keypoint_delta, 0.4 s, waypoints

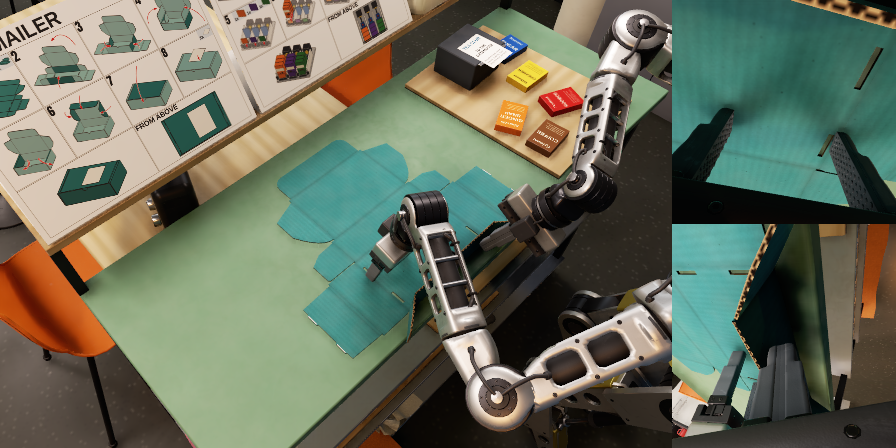R 275 864 582, -57 82 7, 60 47 -65, 0. L 96 908 573, -18 96 19, -72 0 -70, 80. Base. Camera 925, 0 81 59, 100 0 0

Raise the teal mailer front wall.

R516500500536524487538518485 L501514500500502497508501502 B500500500
